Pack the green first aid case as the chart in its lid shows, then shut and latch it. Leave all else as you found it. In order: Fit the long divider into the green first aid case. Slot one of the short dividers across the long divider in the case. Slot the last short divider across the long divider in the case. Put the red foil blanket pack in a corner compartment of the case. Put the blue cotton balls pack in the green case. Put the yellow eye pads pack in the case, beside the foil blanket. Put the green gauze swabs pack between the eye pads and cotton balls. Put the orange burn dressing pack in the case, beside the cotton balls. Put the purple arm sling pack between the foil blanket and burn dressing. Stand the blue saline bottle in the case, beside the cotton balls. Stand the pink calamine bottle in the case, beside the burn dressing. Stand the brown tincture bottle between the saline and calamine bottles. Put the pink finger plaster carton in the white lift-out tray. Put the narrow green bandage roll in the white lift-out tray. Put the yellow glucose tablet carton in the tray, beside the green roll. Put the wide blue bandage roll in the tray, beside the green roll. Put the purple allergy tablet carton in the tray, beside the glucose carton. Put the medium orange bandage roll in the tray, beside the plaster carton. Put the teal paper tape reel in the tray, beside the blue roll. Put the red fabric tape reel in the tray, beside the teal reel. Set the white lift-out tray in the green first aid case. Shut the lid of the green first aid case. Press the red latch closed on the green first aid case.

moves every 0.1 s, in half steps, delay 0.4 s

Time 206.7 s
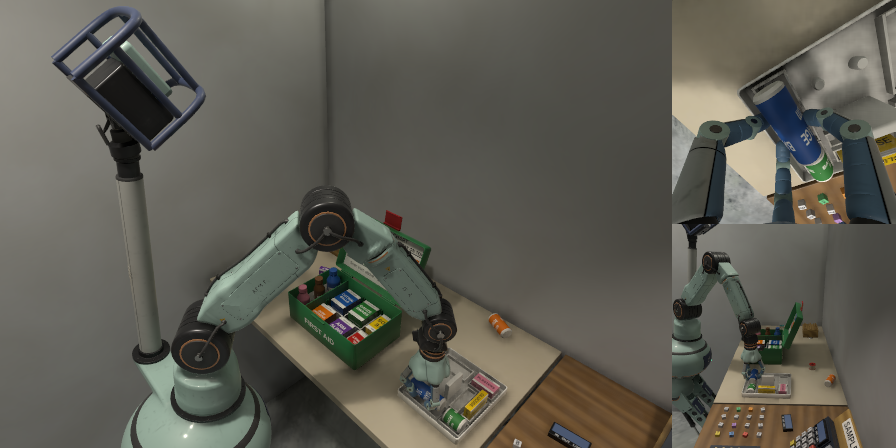C531 R552730429498600500595502470038t500475645i529516647m480510645e494603431

R497510500498506496500
R500514500
R500516500
hold
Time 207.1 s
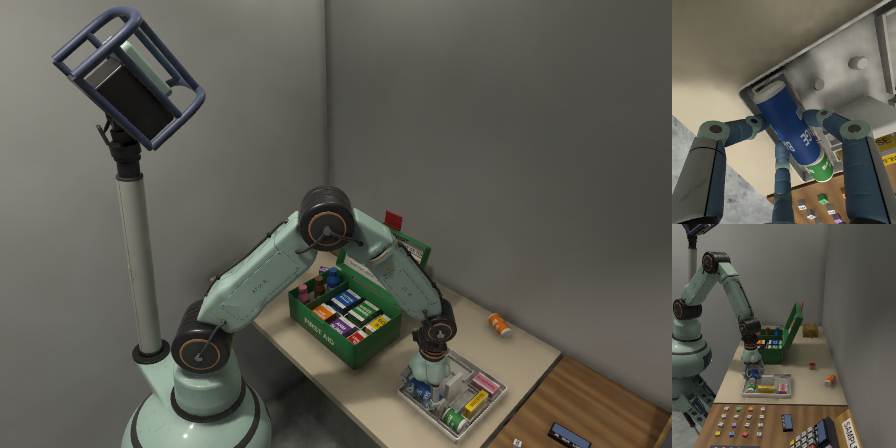C531 R551730429499600500595501469038t500475645i528516647m480509645e494603431

R500502500
Ri491494497
hold
hold
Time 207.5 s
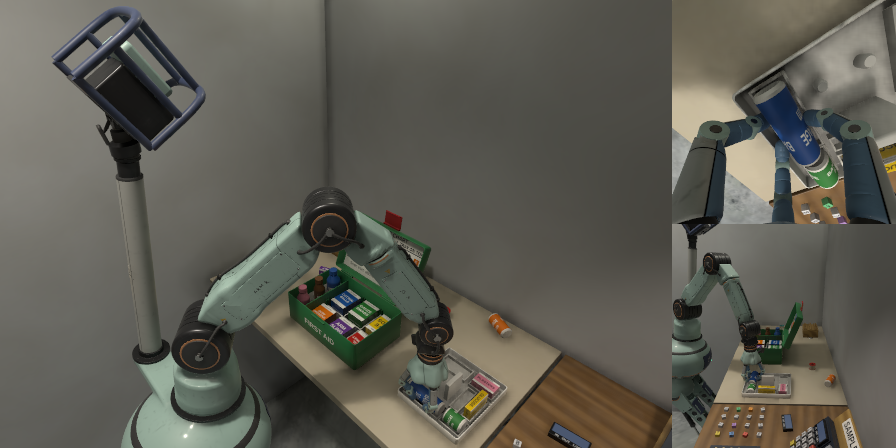C531 R551733429500600500595500467038t500475645i528516647m479510645e495604431

Rt500502500i495497499m503500500
Rt500501500i499500500m499500500
Rt500498500i502501500m498501500
Rt500495500i503502500m496502500
Rt500491500i505503499m491507500
Rm491507501
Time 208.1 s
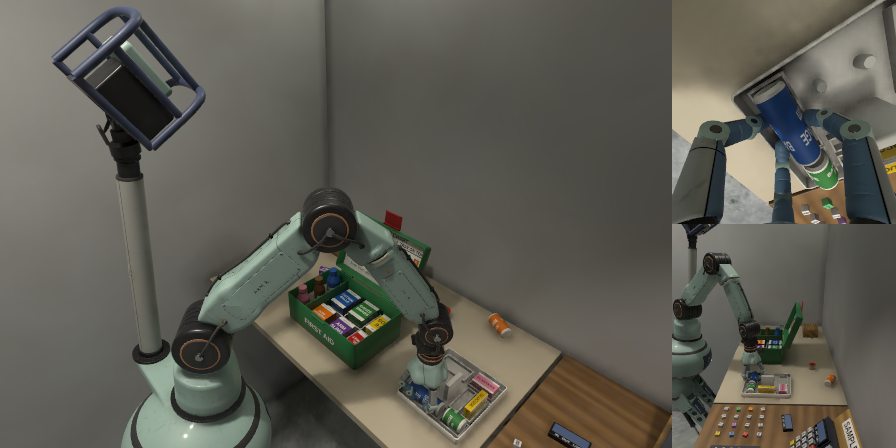C531 R551733429500600500595500468038t500474646i529516647m479509645e495604431

Rt500495501i501501500m494506501
Ri498499500m496504501
Rm497503501
Rt500499500m497503501
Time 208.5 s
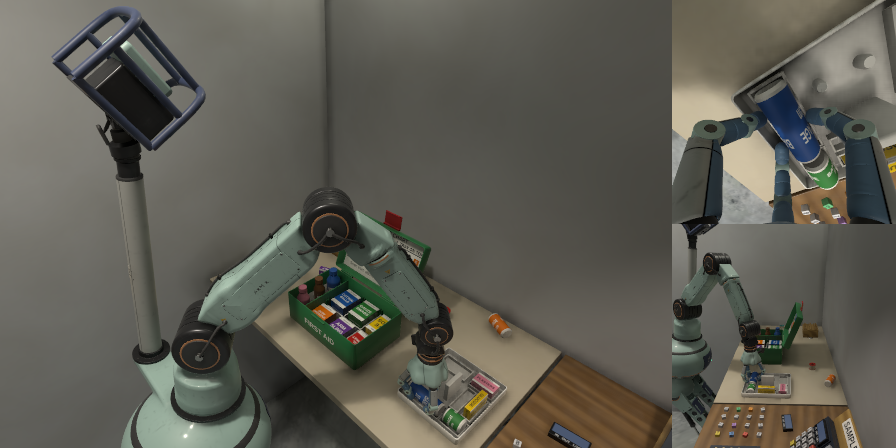C531 R551733429500600500595500468050t500468646i533519647m473513645e495604431

hold
hold
hold
hold
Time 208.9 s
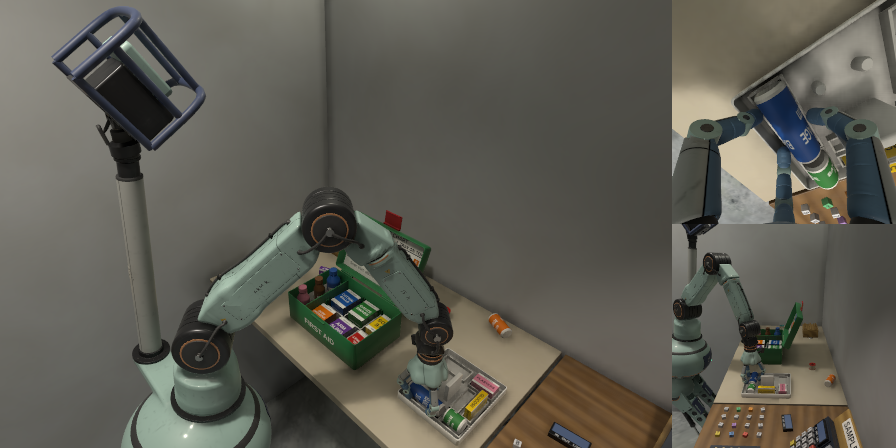C531 R551733429500600499595500468056t500464647i532518646m469518646e495604431

R500478500
R500450500t500494500i505503500m493504500
R500422500500494500500t500482500i515509500m484509500
R500402500499486502500t500477500i520512500m480511500
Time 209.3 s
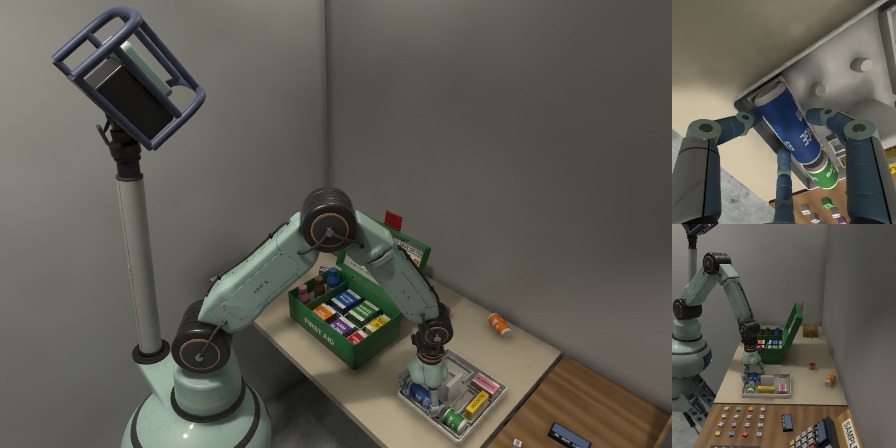C531 R551733429500600499595500468057t500464646i532518646m468519647e495604431

R499390502498480503500t500482500m485508500
R496382505495476503500
R484390526493472505500
R471406553495470506500
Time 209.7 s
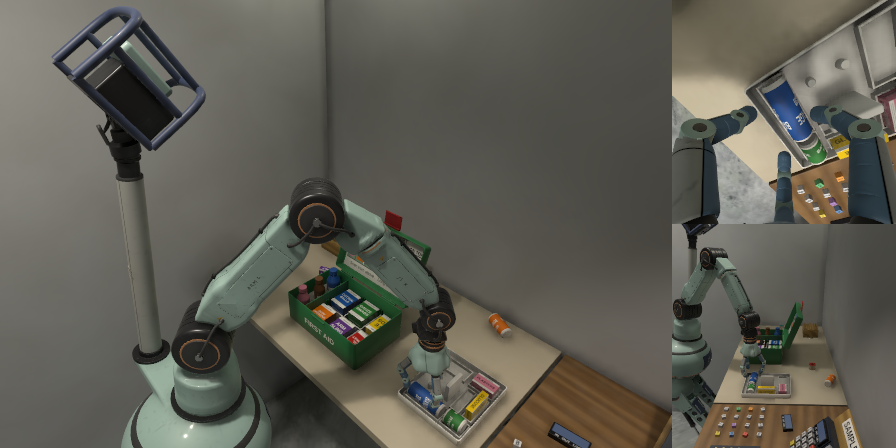C531 R551720429500600499596500471078t500453647i540523647m459524647e489599431

R455440579495472506500
R443470598495472506500
R438492604496474505500
R438500604496476505500
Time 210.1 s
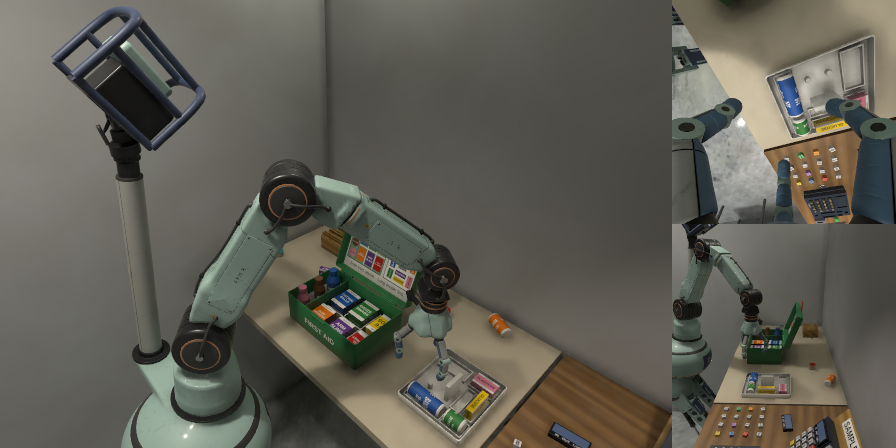C531 R549696433498600496599501490105t500440647i552530647m448530647e476590432

R439500605498478506500
R439500605498478506500
R439500605498478506500
R438500604499478507500
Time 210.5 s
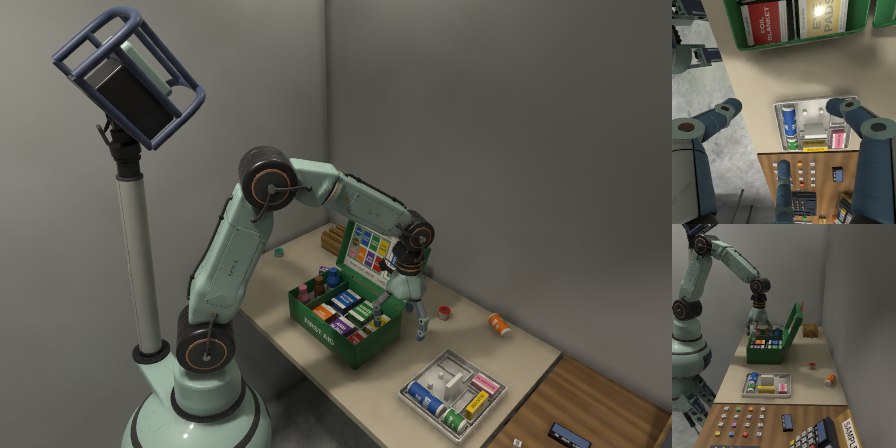C531 R535689457496599490599505513105t500439647i552530646m448530647e465585439

R438502604499476507500
R438502607498476506500
R441500606499478507500
R438500607499478507500
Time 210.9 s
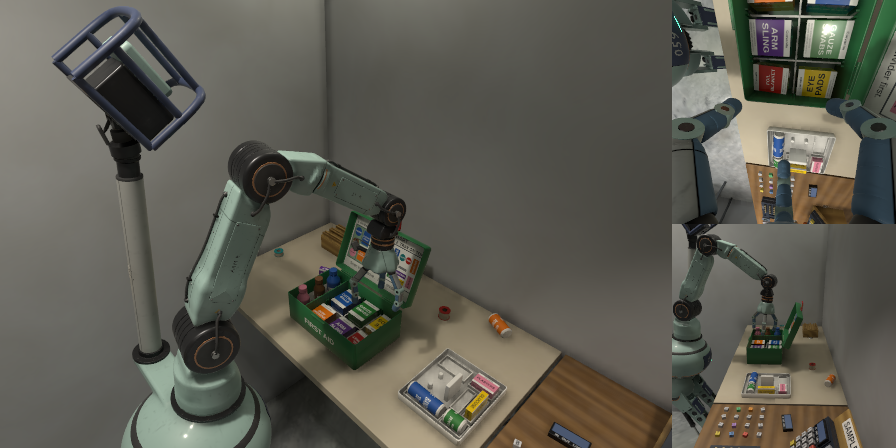C531 R521689480494599487595510530105t500439647i552530646m448530647e461585446

R438502607499476507500
R438500607499476507500
R439500605499478507500
R439500605499478507500
